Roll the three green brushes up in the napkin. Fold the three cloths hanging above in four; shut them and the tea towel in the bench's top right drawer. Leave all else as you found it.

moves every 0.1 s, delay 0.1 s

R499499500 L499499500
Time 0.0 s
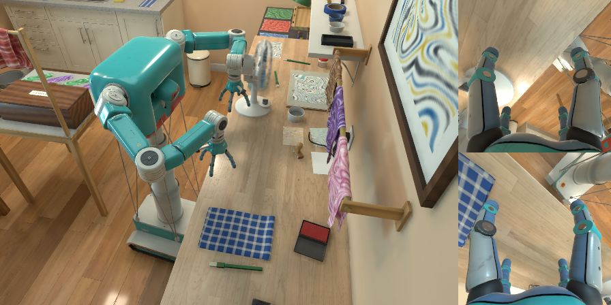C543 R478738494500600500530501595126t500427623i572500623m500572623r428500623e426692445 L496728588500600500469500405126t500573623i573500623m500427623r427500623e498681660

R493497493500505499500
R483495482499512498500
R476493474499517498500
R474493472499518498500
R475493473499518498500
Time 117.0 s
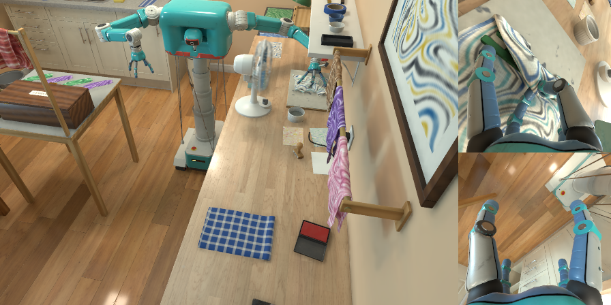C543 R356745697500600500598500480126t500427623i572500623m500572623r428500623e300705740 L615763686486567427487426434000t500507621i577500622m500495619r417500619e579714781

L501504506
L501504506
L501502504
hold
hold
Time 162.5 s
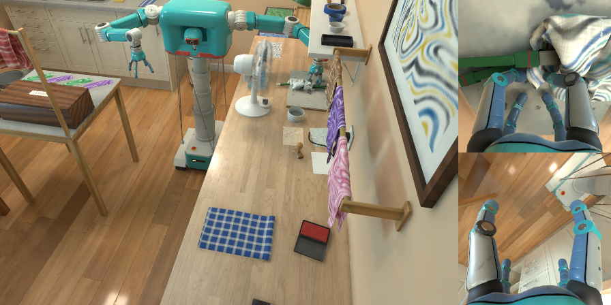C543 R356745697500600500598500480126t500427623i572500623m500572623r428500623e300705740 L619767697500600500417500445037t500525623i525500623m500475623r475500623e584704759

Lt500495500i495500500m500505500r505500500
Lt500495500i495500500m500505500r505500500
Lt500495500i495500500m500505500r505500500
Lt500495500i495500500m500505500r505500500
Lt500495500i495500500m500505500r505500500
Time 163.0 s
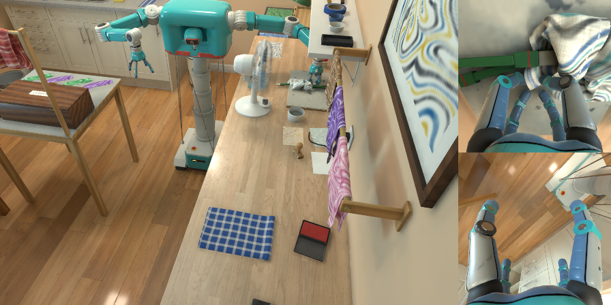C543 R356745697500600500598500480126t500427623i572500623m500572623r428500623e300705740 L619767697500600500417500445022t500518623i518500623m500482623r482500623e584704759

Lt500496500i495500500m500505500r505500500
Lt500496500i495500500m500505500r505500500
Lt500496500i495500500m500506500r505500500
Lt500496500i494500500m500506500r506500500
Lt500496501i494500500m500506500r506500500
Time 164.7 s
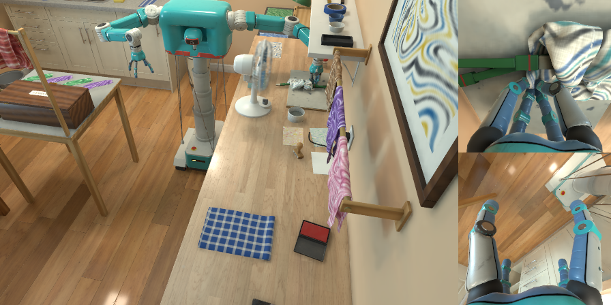C543 R356745697500600500598500480126t500427623i572500623m500572623r428500623e300705740 L619766697501600501417501445000t500507624i510500626m500495628r495500627e584703759

L500499502
L500496504
L500492505
L499490504
L499490504
L499490505
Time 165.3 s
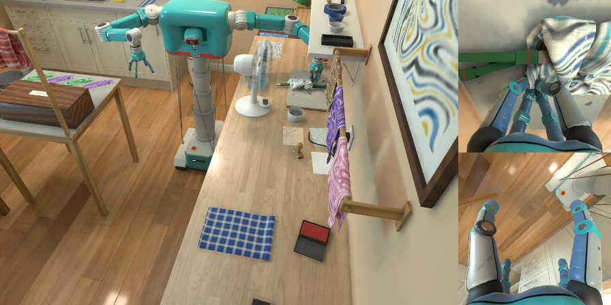C543 R356745697500600500598500480126t500427623i572500623m500572623r428500623e300705740 L619764698500600501417501445000t500507624i509500626m500494628r495500627e584702761

L498490506
L497489506
L497488508
L496487509
L495486510
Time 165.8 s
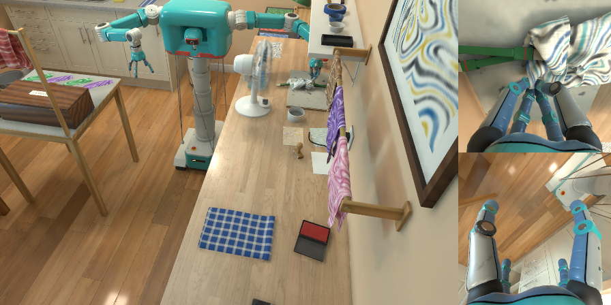C543 R356745697500600500598500480126t500427623i572500623m500572623r428500623e300705740 L618759701500600500417501445000t500507624i509500626m500494628r495500627e584700765

L493485510e499500512
L493484510e498508512
L494484511e498506512
L494485511
L493486511
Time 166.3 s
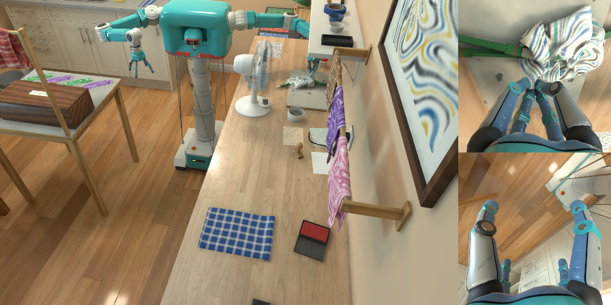C543 R356744696500600500598500480126t500427623i572500623m500572623r428500623e300705740 L615751707501600500417501445000t500507624i509500626m500494628r495500627e583701771

L493485510
L493484510
L493485511
L494486510
L496491507
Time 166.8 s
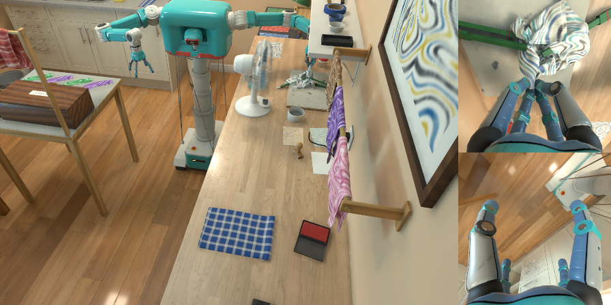C543 R356744697500600500598500480126t500427623i572500623m500572623r428500623e300705740 L611743712500600500417501444000t500507624i509500626m500494628r495500627e582699777

hold
hold
hold
hold
hold
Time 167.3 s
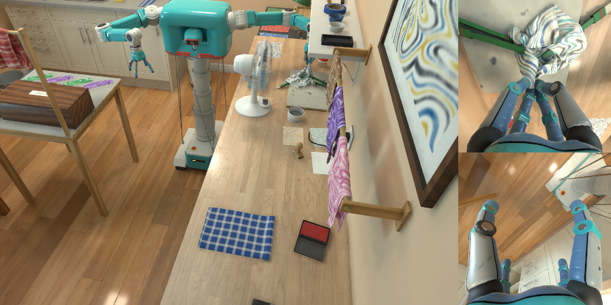C543 R356745697500600500598500480126t500427623i572500623m500572623r428500623e300705740 L610741714500600501417501444000t500507624i509500626m500494628r495500627e582699779

hold
hold
L500498500
hold
hold
hold
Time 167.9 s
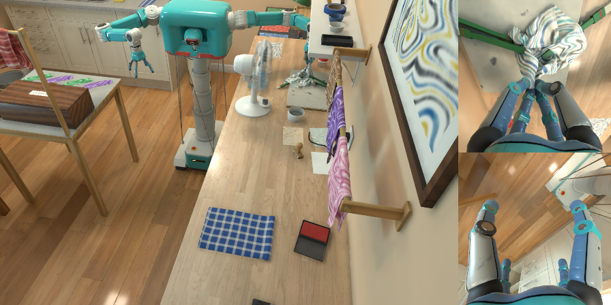C543 R356745697500600500598500480126t500427623i572500623m500572623r428500623e300705740 L610741714500600500417501444000t500507624i509500626m500494628r495500627e582699779

hold
hold
hold
hold
hold
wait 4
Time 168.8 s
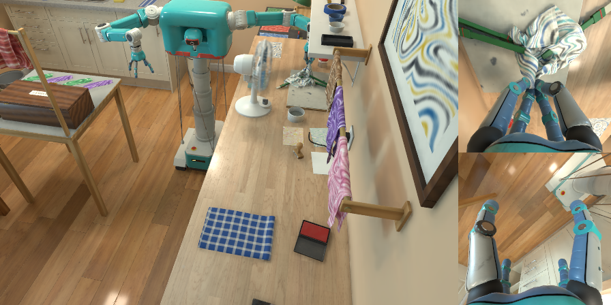C543 R356745697500600500598500480126t500427623i572500623m500572623r428500623e300705740 L610741714500600500417501444000t500507624i509500626m500494628r495500627e582699779

hold
hold
hold
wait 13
L495497504
L489495508
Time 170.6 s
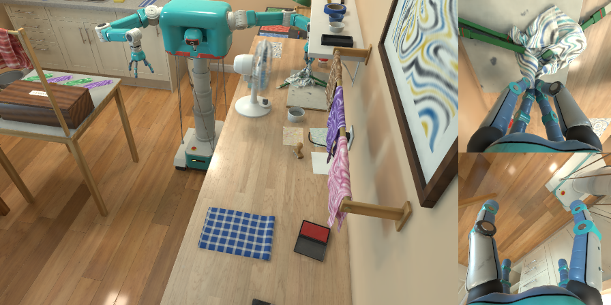C543 R356745697500600500598500480126t500427623i572500623m500572623r428500623e300705740 L610741714500600500417501444000t500507624i509500626m500494628r495500627e582699779

L487494510
L487494509
L487494509
L487494509
L487494510
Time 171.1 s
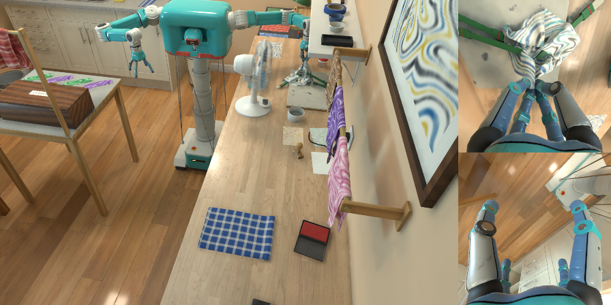C543 R356745697500600500598500480126t500427623i572500623m500572623r428500623e300705740 L604739718501600500417501444000t500507624i509500626m500494628r495500627e580700784

L487494509
L487494509
L487494508
L488493508
L489492507
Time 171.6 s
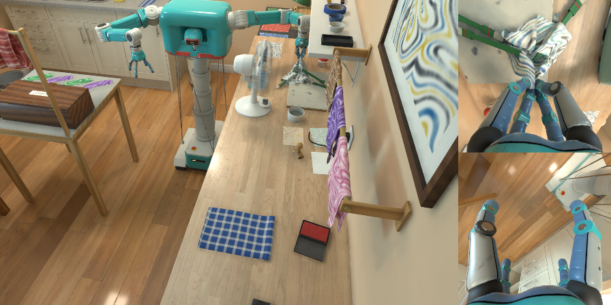C543 R356745697500600500598500480126t500427623i572500623m500572623r428500623e300705740 L596736722501600500417501444000t500507624i509500626m500494628r495500627e578700790

L489491507
L489489506
L490488505
L491487504
L491487503
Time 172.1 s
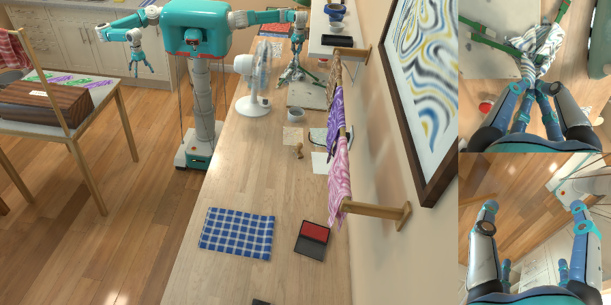C543 R356745697500600500598500480126t500427623i572500623m500572623r428500623e300705740 L591731726501600500417501444000t500507624i509500626m500494628r495500627e577700793

L491486503
L491486503
L491486503
L491486504
L492488504
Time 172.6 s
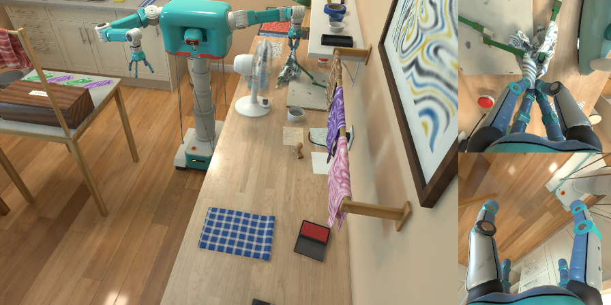C543 R356745697500600500598500480126t500427623i572500623m500572623r428500623e300705740 L586724727501600500417501444000t500507624i509500626m500494628r495500627e577698793

L495492502
hold
hold
hold
hold
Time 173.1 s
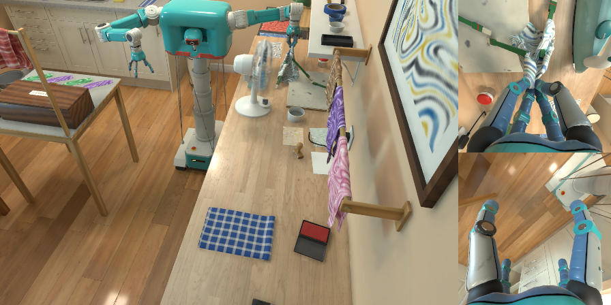C543 R356745697500600500598500480126t500427623i572500623m500572623r428500623e300705740 L583721728500600500417501444000t500507624i509500626m500494628r495500627e577697793

hold
hold
hold
hold
hold
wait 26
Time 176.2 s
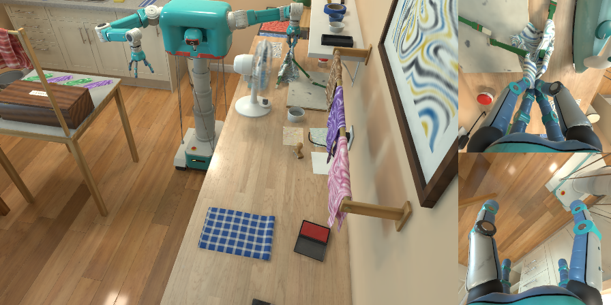C543 R356745697500600500598500480126t500427623i572500623m500572623r428500623e300705740 L583721728500600500417501444000t500507624i509500626m500494628r495500627e577697793

hold
L499494496
L497490491
L496488489
L496488489
L497488490
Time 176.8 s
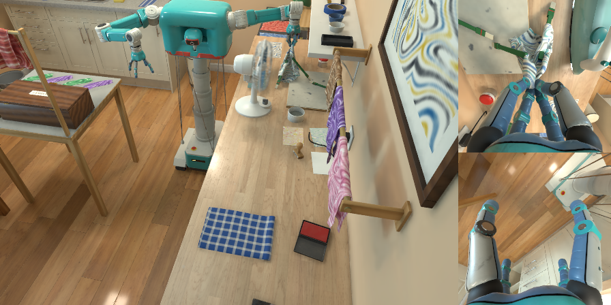C543 R356745696500600500598500480126t500427623i572500623m500572623r428500623e300705740 L582718724500600500417501444000t500507624i509500626m500494628r495500627e578695790

L497488490
L496489489
L496489489
L497488490e502488492
L497488492
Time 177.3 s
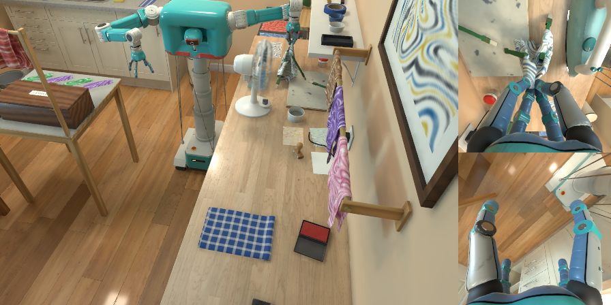C543 R356745697500600500598500480126t500427623i572500623m500572623r428500623e300705740 L580712718500600500417501444000t500507624i509500626m500494628r495500627e581691783

L497490493
L498493495
L499496497499501500500
hold
hold
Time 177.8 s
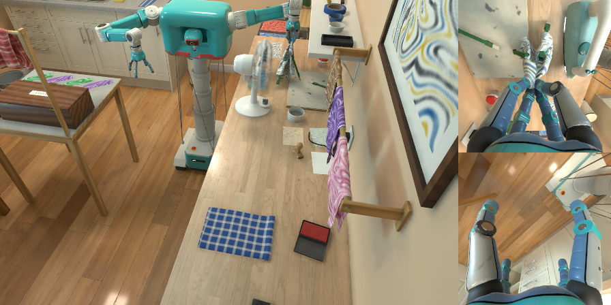C543 R356744696500600500598500480126t500427623i572500623m500572623r428500623e300706740 L579709715500600500417500445000t500507624i509500626m500494628r495500627e581687780

hold
hold
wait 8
R500496500e500496500 L500496501e500496501
R500489500e500489500 L500489501e500489501
R500481500e500483500 L500481501e501483499
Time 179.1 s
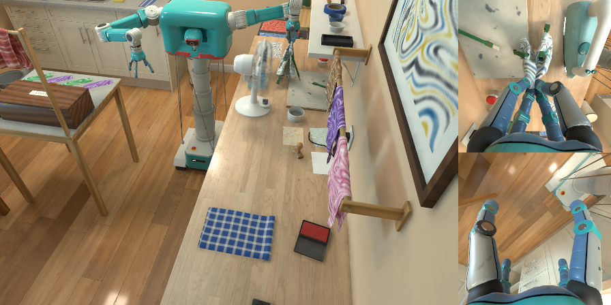C543 R356744697500600500598500480126t500427623i572500623m500572623r428500623e300705740 L579708715500600500417500445000t500507624i509500626m500494628r495500627e581687780

R500475501e501480500 L500475500e501480498
R500473501e501478500 L500473500e501477498
R500475501e500477500 L500475500e500477499
R500481500e500482500 L500481500e500481500
R500489500e500487501 L500488500e500485502
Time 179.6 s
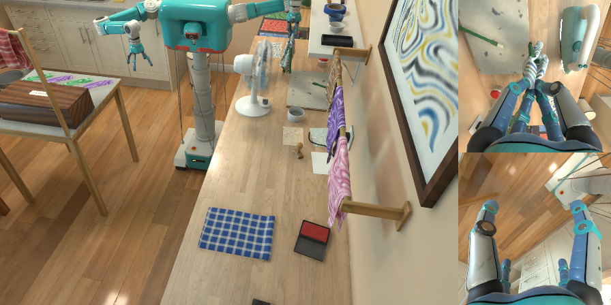C543 R356732697500600500598500480126t500427623i572500623m500572623r428500623e300694740 L579696715500600500417500445000t500507624i509500626m500494628r495500627e582676779

hold
hold
L500499501
hold
hold
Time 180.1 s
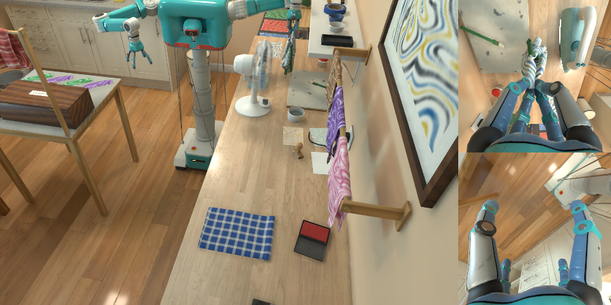C543 R356730696500600500598500480126t500427623i572500623m500572623r428500623e300691740 L579694715501600500417500445000t500507624i509500626m500494628r495500627e582672780

hold
hold
hold
hold
hold
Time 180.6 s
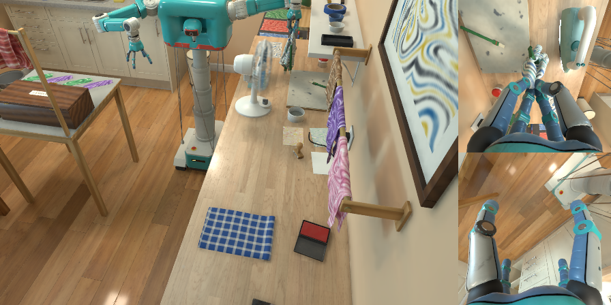C543 R356730696500600500598500480126t500427623i572500623m500572623r428500623e300691740 L579694715501600500417500445000t500507624i509500626m500494628r495500627e582672780

hold
hold
hold
hold
hold
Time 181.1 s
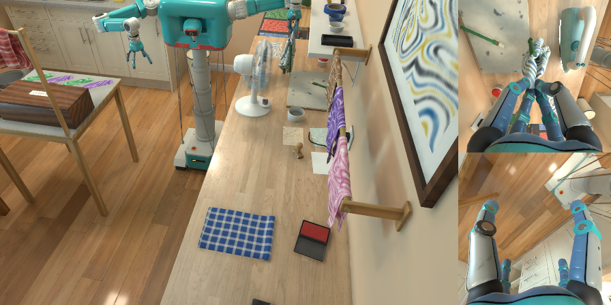C543 R356730696500600500598500480126t500427623i572500623m500572623r428500623e300691740 L579694715501600500417500445000t500507624i509500626m500494628r495500627e582672780

hold
hold
hold
hold
hold
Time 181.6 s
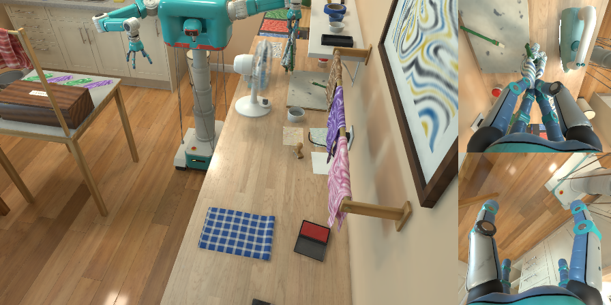C543 R356730696500600500598500480126t500427623i572500623m500572623r428500623e300691740 L579694715501600500417500445000t500507624i509500626m500494628r495500627e582672780

hold
hold
hold
hold
hold
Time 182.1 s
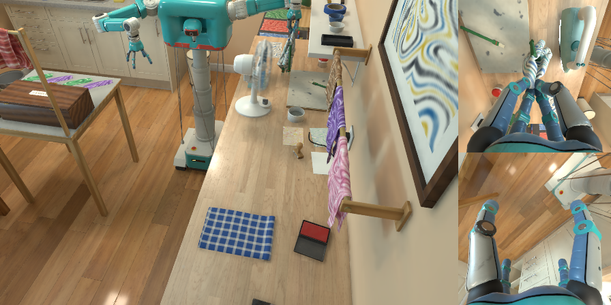C543 R356730696500600500598500480126t500427623i572500623m500572623r428500623e300691740 L579694715501600500417500445000t500507624i509500626m500494628r495500627e582672780

hold
hold
hold
hold
hold
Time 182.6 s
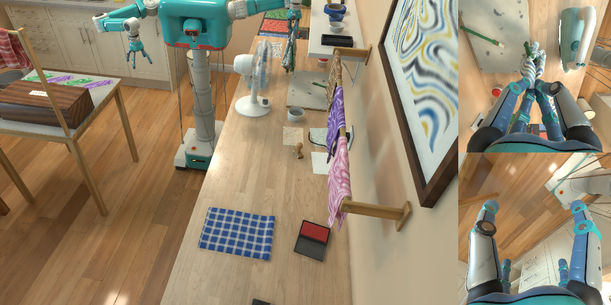C543 R356730696500600500598500480126t500427623i572500623m500572623r428500623e300691740 L579694715501600500417500445000t500507624i509500626m500494628r495500627e582672780

hold
hold
hold
hold
hold
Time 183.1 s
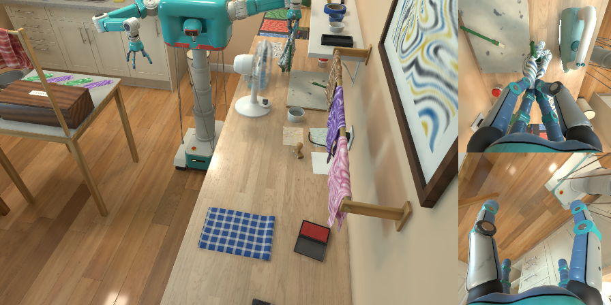C543 R356730696500600500598500480126t500427623i572500623m500572623r428500623e300691740 L579694715501600500417500445000t500507624i509500626m500494628r495500627e582672780

hold
R500498501 L500498501
R500494501e500496500 L500494501e500495500
R500487500e500489500 L500487500e500488500
R500479500e501483500 L500480500e501483499
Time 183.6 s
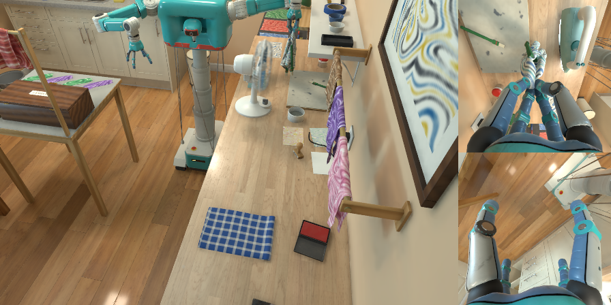C543 R356729697500600500598500480126t500427623i572500623m500572623r428500623e300690740 L579693715500600500417500445000t500507624i509500626m500494628r495500627e582672780

R500474501e501478500 L500474500e501479498
R500474501e500477500 L500473501e500477499
R500478500e500479500 L500478501e500479500
R500479500e500480500 L500479500e500480500
R501480501e500481500 L500480500e500480500
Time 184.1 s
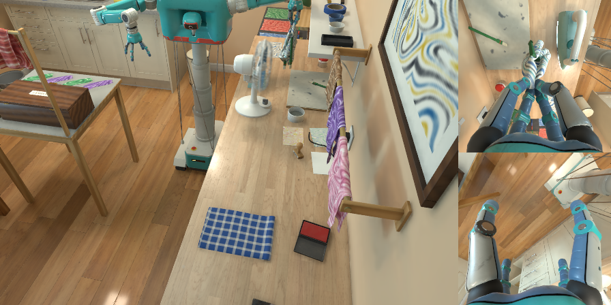C543 R356717696500600500598500480126t500427623i572500623m500572623r428500623e300679740 L579681715500600500417500445000t500507624i509500626m500494628r495500627e582661779

R500480501e500481500 L500480500e500481500
R500482501e500483500 L500481501e500483500
R500482500e500484500 L500482501e500484500
R500483500e500485500 L500483500e501484501
R500480500e500482500 L500481500e500481500
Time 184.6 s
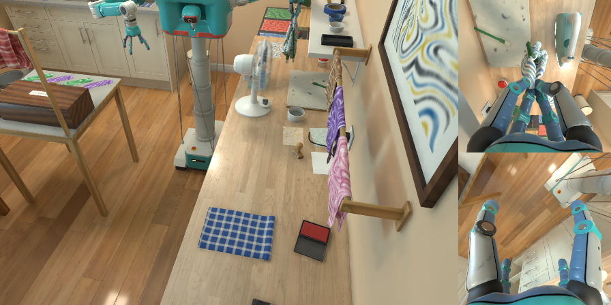C543 R356707697500600500598500480126t500427623i572500623m500572623r428500623e301669740 L579671715500600500417500445000t500507624i509500626m500494628r495500627e582651779

R500482501e500483501 L500482501e500482501
R500485501e500483501 L500484501e500482502
R500490501e500487501 L500489501e500486502
R500495500
hold
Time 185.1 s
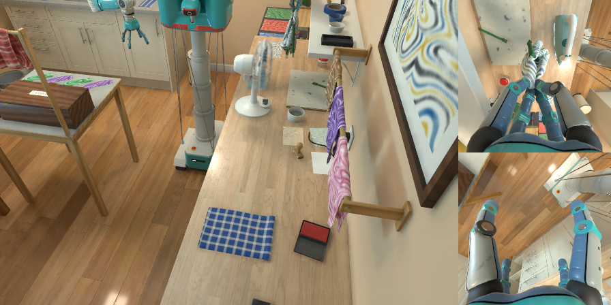C543 R356699697500600500598500480126t500427623i572500623m500572623r428500623e301660740 L579663715501600500417500445000t500507624i509500626m500494628r495500627e582642780

hold
L500498500
hold
hold
hold
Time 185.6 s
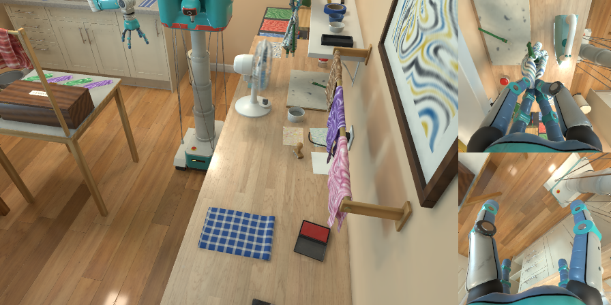C543 R356699696500600500598500480126t500427623i572500623m500572623r428500623e301660740 L579663715501600500417500445000t500507624i509500626m500494628r495500627e582642780

hold
hold
hold
hold
hold
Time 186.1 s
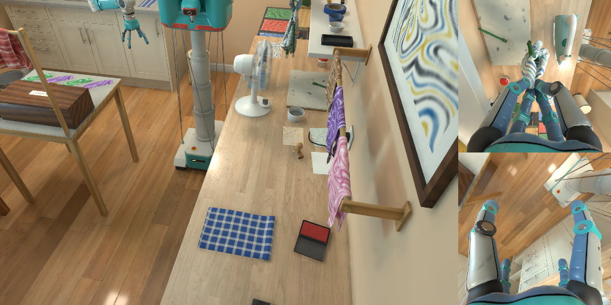C543 R356699696500600500598500480126t500427623i572500623m500572623r428500623e301660740 L579663715501600500417500445000t500507624i509500626m500494628r495500627e582642780

hold
hold
hold
hold
hold
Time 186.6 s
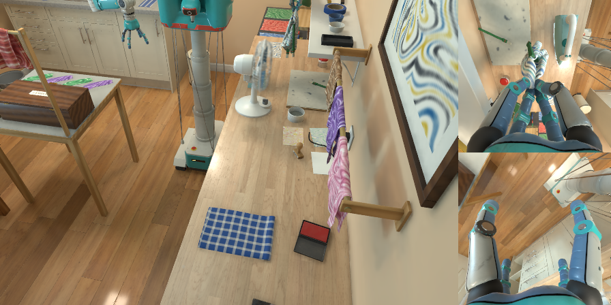C543 R356699696500600500598500480126t500427623i572500623m500572623r428500623e301660740 L579663715501600500417500445000t500507624i509500626m500494628r495500627e582642780

hold
hold
hold
hold
hold
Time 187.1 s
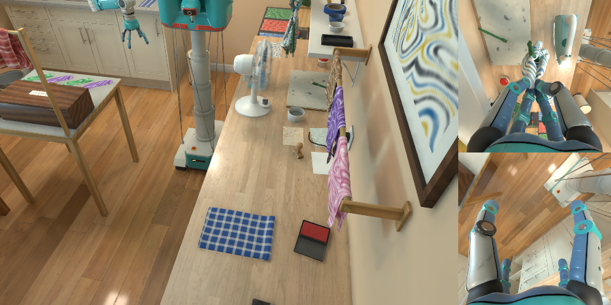C543 R356699696500600500598500480126t500427623i572500623m500572623r428500623e301660740 L579663715501600500417500445000t500507624i509500626m500494628r495500627e582642780

hold
L498498489
L496497478e504495478
L495496472e505498472
L495495472e504499472
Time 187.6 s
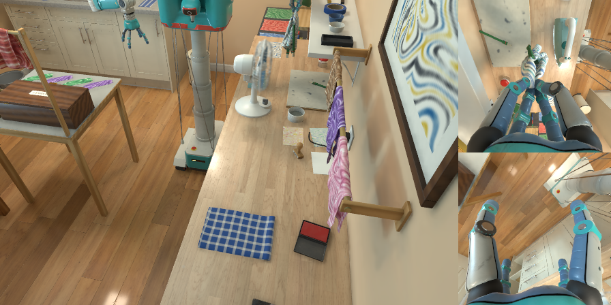C543 R356699697500600500598500480126t500427623i572500623m500572623r428500623e301660740 L579663711500600500416500445000t500507624i509500626m500494628r495500627e583641775

L495495473e502495472
L495496474e501493476
L495496474
L495496473
L495496473e497491474
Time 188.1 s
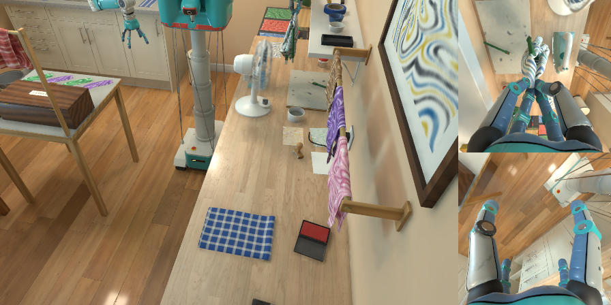C543 R356699696500600500598500480126t500427623i572500623m500572623r428500623e301660740 L576661696500600500416500445000t500507624i509500626m500494628r495500627e584637761

L495495473e496491474
L495495473
L495496474
L495496474
L495496474
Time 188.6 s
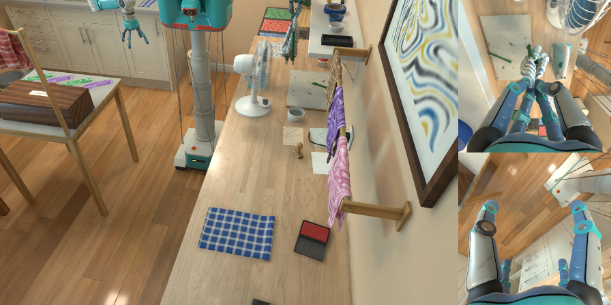C543 R356699696500600500598500480126t500427623i572500623m500572623r428500623e301660740 L573659681500600500416500445000t500507624i509500626m500494628r495500627e581631748

L495496473
L495496473
L495496473
L495496476
L497497486
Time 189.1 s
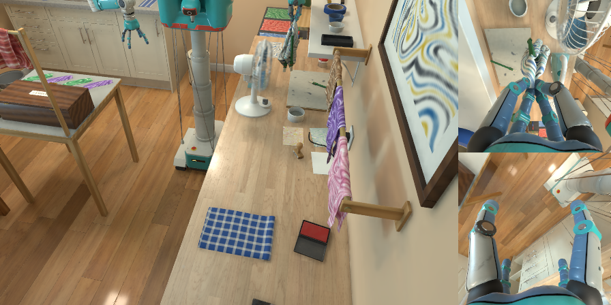C543 R356699696500600500598500480126t500427623i572500623m500572623r428500623e301660740 L571658666500600500416500445000t500507624i509500626m500494628r495500627e575622736

L499498496
hold
hold
L500498501
hold
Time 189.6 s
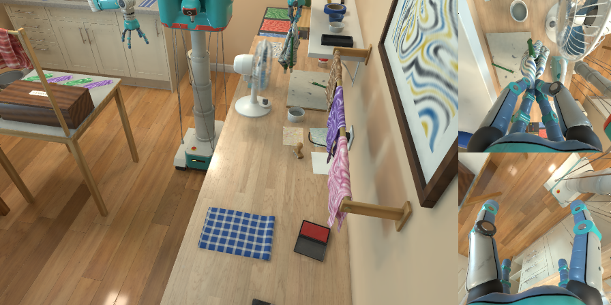C543 R356699697500600500598500480126t500427623i572500623m500572623r428500623e301660740 L570658662500600500416500445000t500507624i509500626m500494628r495500627e573620732

hold
L500498501
hold
hold
hold
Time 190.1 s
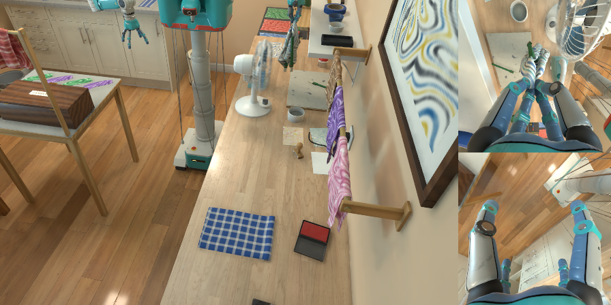C543 R356699696500600500598500480126t500427623i572500623m500572623r428500623e301660740 L570657662501600500416500445000t500507624i509500626m500494628r495500627e573620732

hold
hold
hold
hold
B502500500
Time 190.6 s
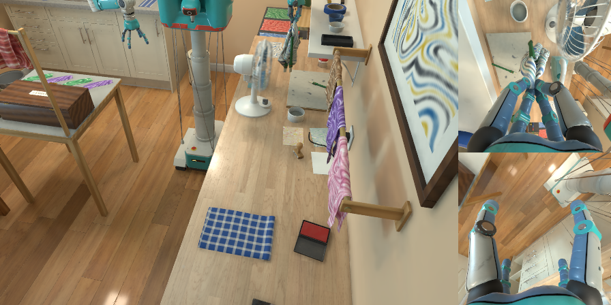C543 R356699696500600500598500480126t500427623i572500623m500572623r428500623e301660740 L570657662501600500416500445000t500507624i509500626m500494628r495500627e573620732

B509500500
B519500500
L499500496 B528500500
B538500500
B546500500
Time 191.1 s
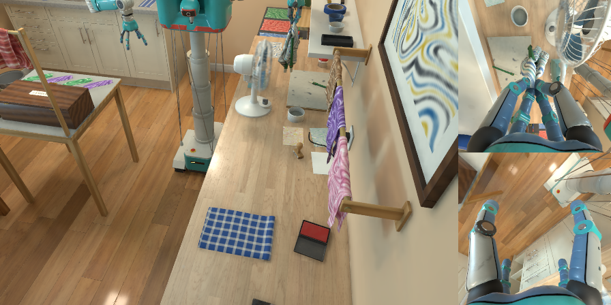C543 R355699690500600500598500480126t500427623i572500623m500572623r428500623e299660732 L569657655500600499416500445000t500507624i509500626m500494628r495500627e572620725

B554500500
B559500500
B565500500
B568500500
B569500500
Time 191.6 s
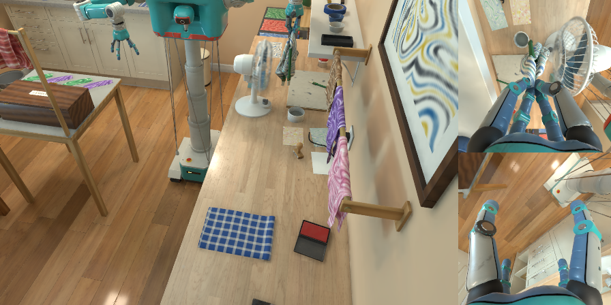C543 R349699660500600500598500480126t500427623i572500623m500572623r428500623e293660703 L563657626500600499416500445000t500507624i509500626m500494628r495500626e566620696

B569500500
B568500500
B565500499
B561500499
B554500499
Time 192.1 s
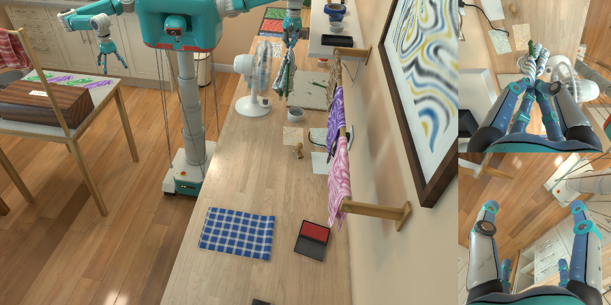C543 R342699624500600500598500480126t500427623i572500623m500572623r428500623e286660668 L556657590501600500416500445000t500507624i509500626m500494628r495500627e559620660

B547500499
B538500499
B529500499
B518500500
B509500500
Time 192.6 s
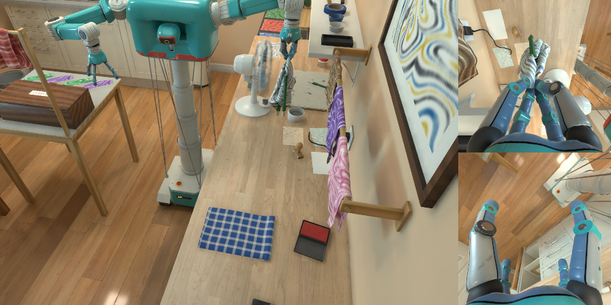C543 R337699602500600500598500480126t500427623i572500623m500572623r428500623e282660646 L551658567501600500416500445000t500507624i509500626m500494628r495500626e555620638

hold
B501500500
B501500500
B502500500
B503500500
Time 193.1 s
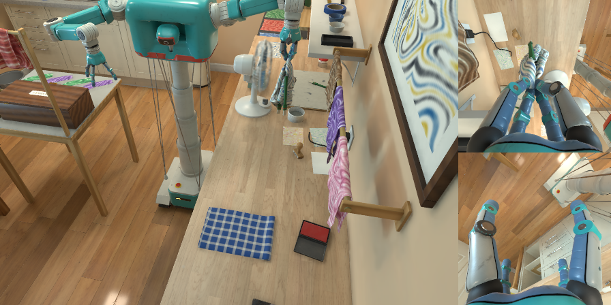C543 R337699600500600500598500480126t500427623i572500623m500572623r428500623e281660643 L551657565500600499416500445000t500507624i509500626m500494628r495500626e554620635

B504500500
B505500500
B506500500
B507500500
B508500500
